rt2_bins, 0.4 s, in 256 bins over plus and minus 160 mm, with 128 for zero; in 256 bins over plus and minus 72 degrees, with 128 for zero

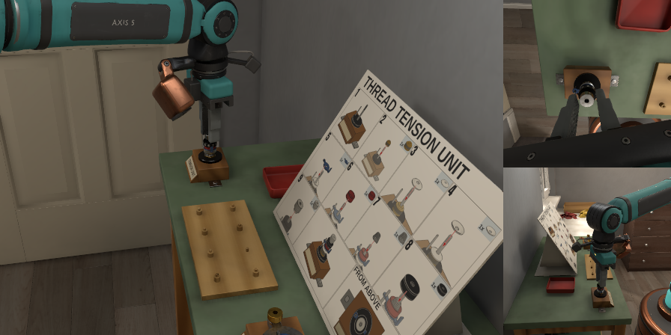R 509 503 88, 0 1 -100, 54 -84 -1, 26. Camera 664 -533 616, -6 86 -50, 100 8 2

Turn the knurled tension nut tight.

0 128 129 127 128 128 129 222
